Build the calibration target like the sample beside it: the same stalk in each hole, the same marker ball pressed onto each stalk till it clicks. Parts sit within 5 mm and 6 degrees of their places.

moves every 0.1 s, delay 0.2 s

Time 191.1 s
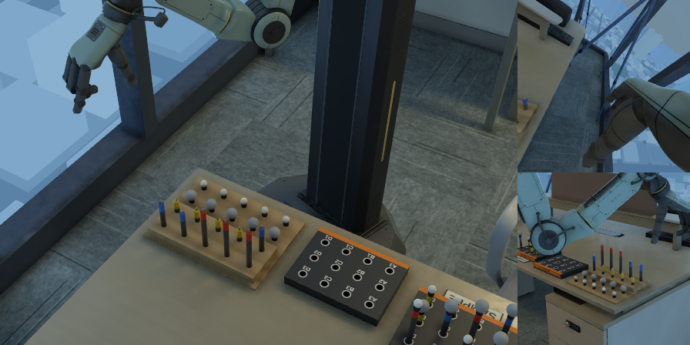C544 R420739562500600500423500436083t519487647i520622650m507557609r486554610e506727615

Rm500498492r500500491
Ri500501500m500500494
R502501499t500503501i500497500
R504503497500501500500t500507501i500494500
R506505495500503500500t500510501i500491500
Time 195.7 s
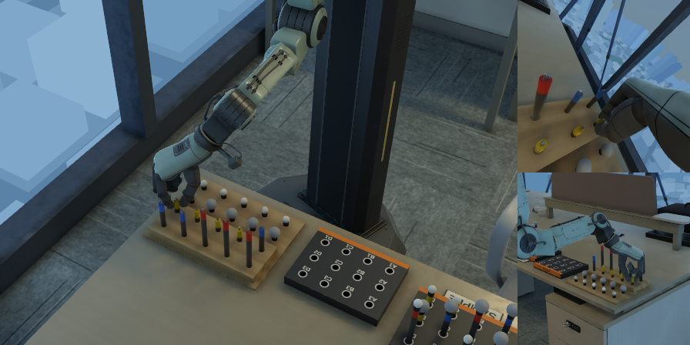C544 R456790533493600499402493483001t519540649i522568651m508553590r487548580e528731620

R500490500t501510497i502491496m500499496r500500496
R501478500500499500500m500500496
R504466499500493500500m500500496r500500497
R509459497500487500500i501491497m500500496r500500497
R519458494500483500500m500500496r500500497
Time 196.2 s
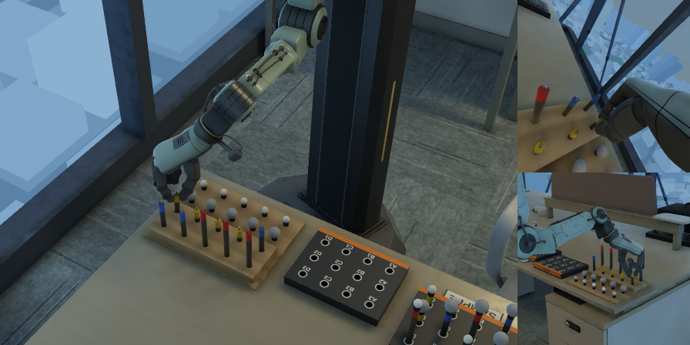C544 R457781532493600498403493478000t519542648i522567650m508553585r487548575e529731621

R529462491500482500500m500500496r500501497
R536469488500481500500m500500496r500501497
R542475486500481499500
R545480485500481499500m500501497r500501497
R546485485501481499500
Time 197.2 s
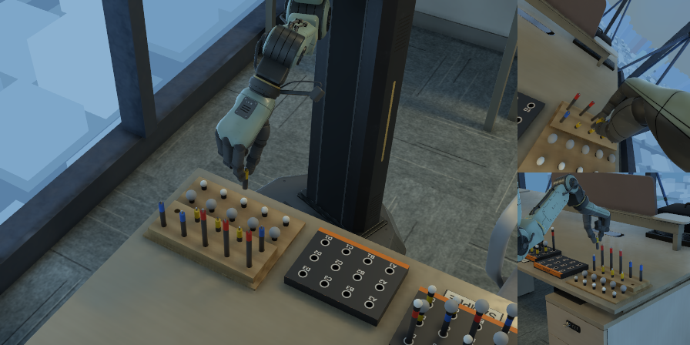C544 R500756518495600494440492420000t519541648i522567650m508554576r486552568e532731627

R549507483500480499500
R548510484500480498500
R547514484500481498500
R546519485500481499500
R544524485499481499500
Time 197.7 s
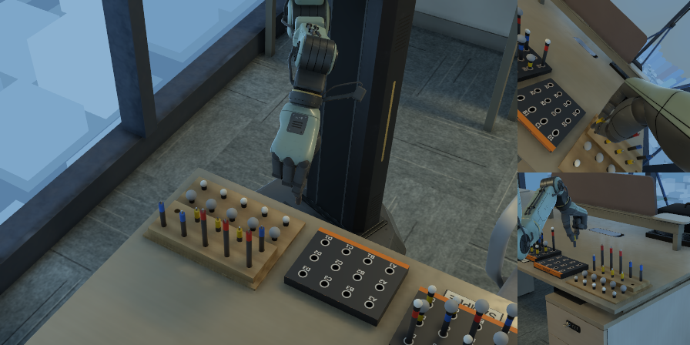C544 R524759510497600494470493405000t519541648i522567650m508555576r486552568e531731626

R539531487499481499500
R533536489500482499500
R523537492500484498500
R513535496500486498500
R506528499499491499500
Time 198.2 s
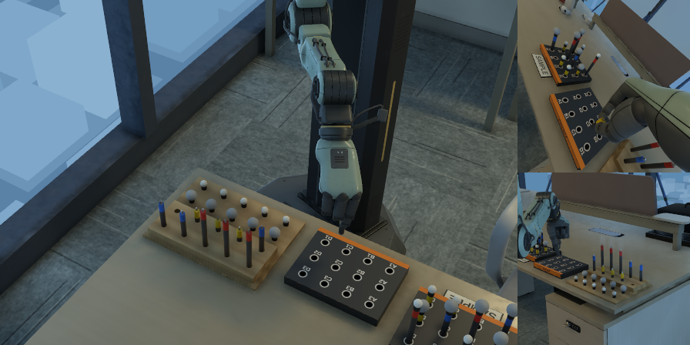C544 R546775503499600494505494400000t519541648i522567650m508555576r486552568e532731621

R501519500499495499500
R500510500
R500503500
hold
hold
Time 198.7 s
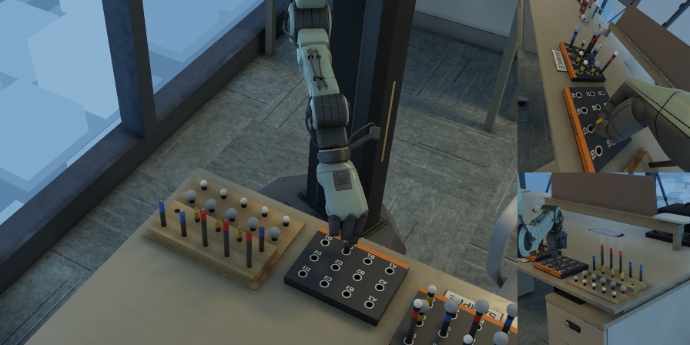C544 R548785502501600493517493402000t519541648i522567650m508555576r486552568e532731620

hold
R500501500503500501500
R500502499506500501500
R500502499t502510497i501492497
R500502500
R500503501
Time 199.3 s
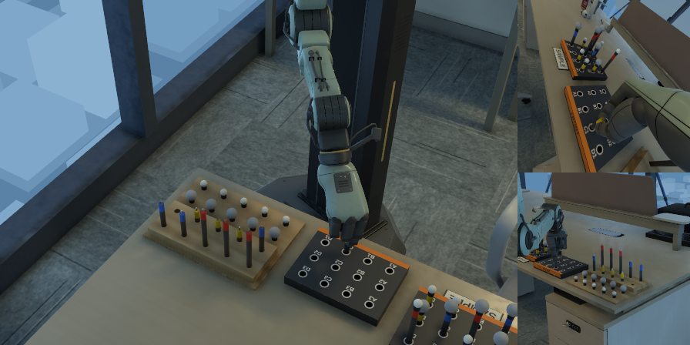C544 R548786502501600498517498402000t519542648i522567650m508555576r486552568e532731618

R500504501
R499507500
R500509500
R500509500
R500507500
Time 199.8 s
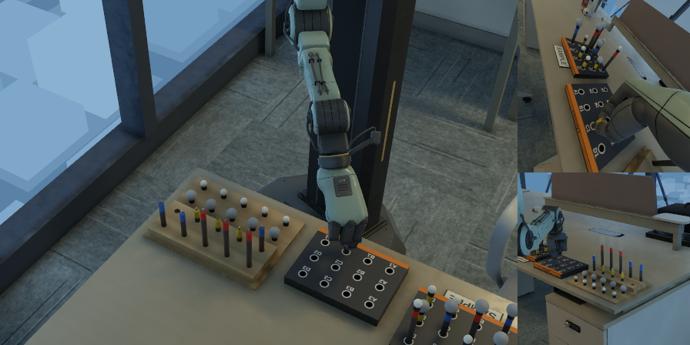C544 R548789502501600498517498402000t520542648i522568650m508555576r486552568e532731618

R500504500
hold
hold
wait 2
R500500500t501505499i501496499
Rt500501500i500499500
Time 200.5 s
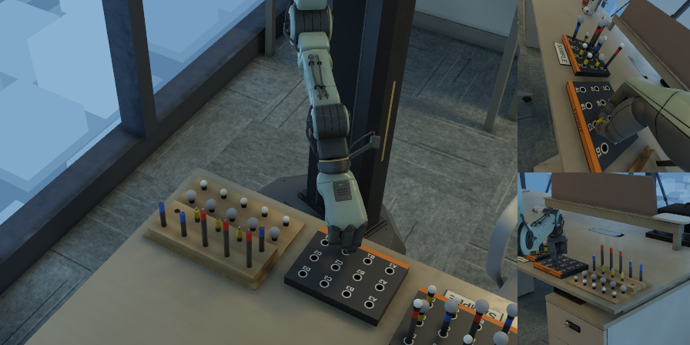C544 R548791502501600498517498402001t520542648i522568650m508555576r486552568e532731618

Rt500499500i500501500
R500500500
Rt500499500i500501500
Ri500501500
Rt500495500i499506500m500500501r500500501
R500495500500501500500t500492500i498509500m500501504r500498505
R500486500500502500500i499508500m500498508r500499506
R497476501500506500500t500497500m500496507r500499506
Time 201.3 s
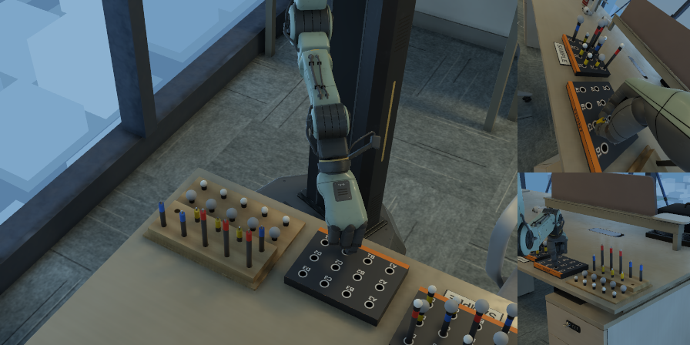C544 R548791502501600498517498401007t519538648i521573650m508555577r486552568e532731618

R493468502500512500500m500498507r501499506
R487465504500516500500m500500506r501498505
R479466506500518500500m500500503r501498504
R472470508500519501500m500501502r500499502
R467476509500519501500
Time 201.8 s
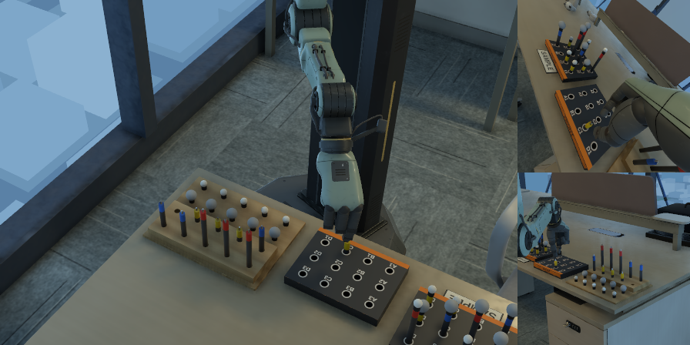C544 R544775503501600497497498400014t519533648i521579650m508552588r487549578e532731620

R463481510500518501500
R461485511500518501500
R460489511500519501500
R459493512500519501500
R458497512500519501500
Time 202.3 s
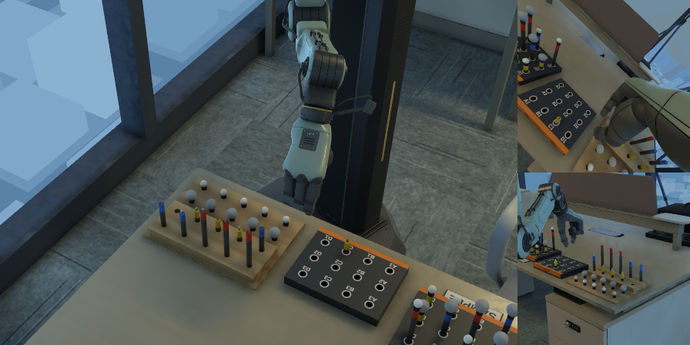C544 R524764509499600497462497408014t519533648i521579650m508553589r487548579e531731624

R458499512500519501500
R458502512500518501500m500500501
R458504511500518502500
R459506511500519502500
R459509511500519501500
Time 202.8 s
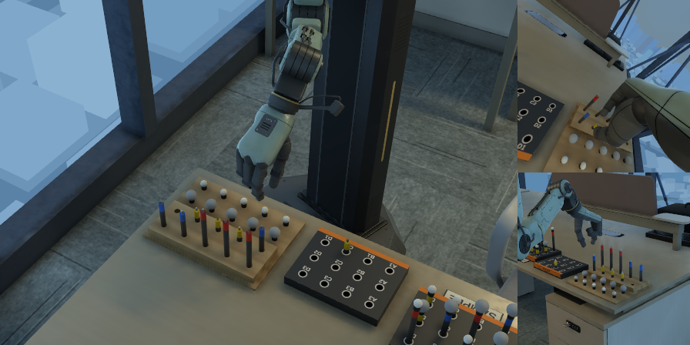C544 R501763516498600496432496427014t519533648i521579650m508553589r487548580e531731625

R460513512500519501500
R461515512500519502500
R463519511500519502500
R466524509500518502500
R473527507500517501500
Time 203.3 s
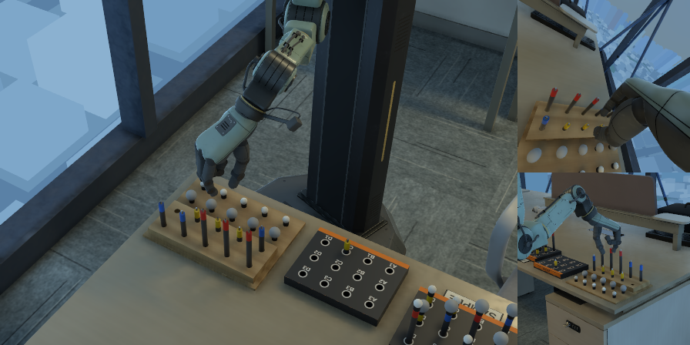C544 R479769522495600497410494456014t519533648i521579650m508553590r487548580e530731622

R481528505500515501500
R489525503501511501500
R495518501501506501500
R499511501500503501500
R500505501
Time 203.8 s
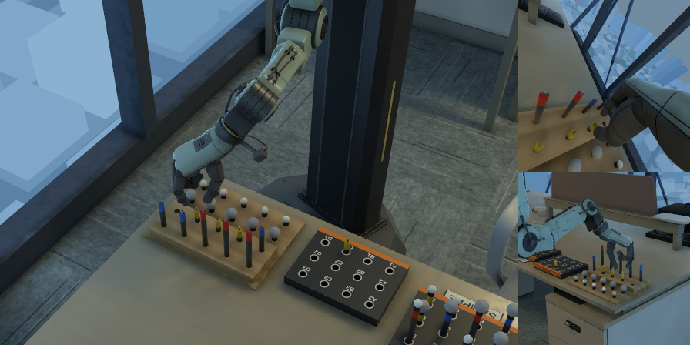C544 R468783525494600499402494481014t519533648i521579650m508553590r487548580e528731617

hold
hold
hold
hold
R500508500t500503500i500497500
R500515500t500504500i500495500
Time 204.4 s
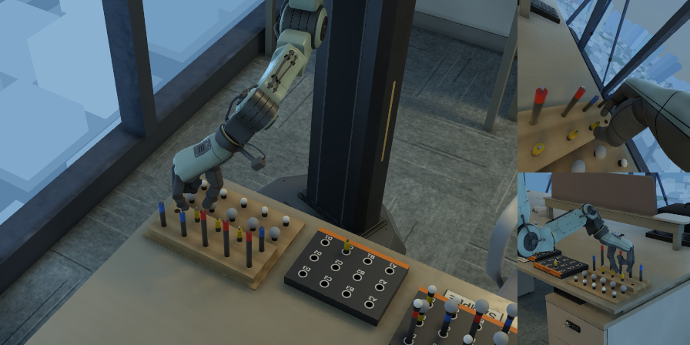C544 R468785525493600499402493483014t519533648i521579650m508553590r487548580e528731617

R500514500t500504500
R500509500t500504500i500495500
R500505500t500504500i501495500
Ri501495500
Rt500504500i501495500
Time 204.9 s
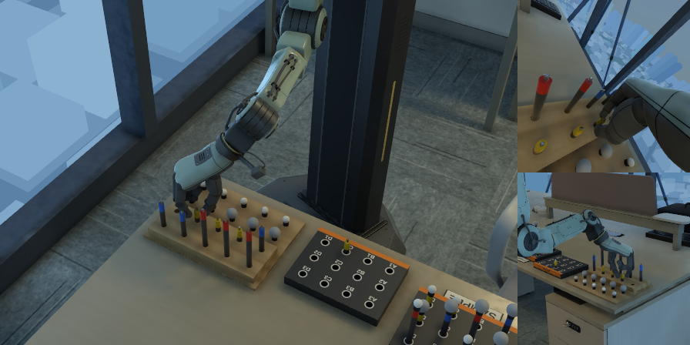C544 R468791525493600499402493483006t519538648i521573650m508553590r487548580e528731617

Rt500504500i500495500
Rt500499500i500498500
Rt500503499i500496498m500500499
R500499500t501507498i501493497m500500496r500500497
R500490500t501511497i501491497r500500496
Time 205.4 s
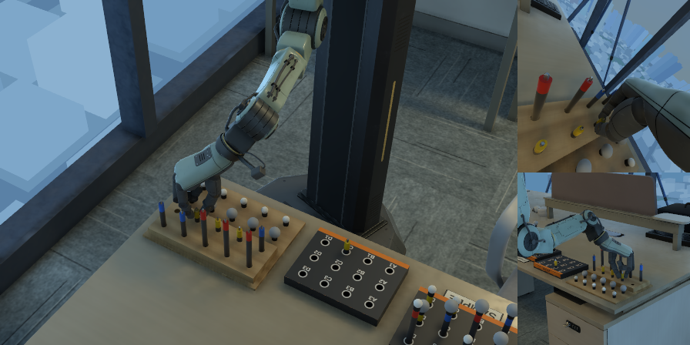C544 R468791525493600499402493483001t519540649i522568650m508553590r487548580e528731617

R501480500m500500496
R504469499t501510497m500500496r500500497
R508462496m500500496r500500497
R518462490m500500496r500500497
R529467485i502490497m500500496r500501497
